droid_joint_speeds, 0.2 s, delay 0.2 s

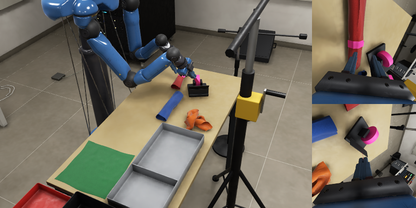R joints -11 29 104 25 -105 32, 605 -15 167, 31 49 -82, 4 85 52, 1. L joints -19 -5 137 -10 -101 -76, 450 130 89, 53 0 -85, 85 0 53, 40. Torso joints 655. Base. Camera 1190 -1476 1165, -40 69 -60, 89 46 -6

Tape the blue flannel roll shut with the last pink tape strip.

[-0.10, -0.11, 0.22, -0.48, -0.07, 0.48, 1.00, 0.00, 0.00, 0.00, 0.00, 0.00, 0.00, 0.57, 0.000, 0.000, 0.000, 0.00]
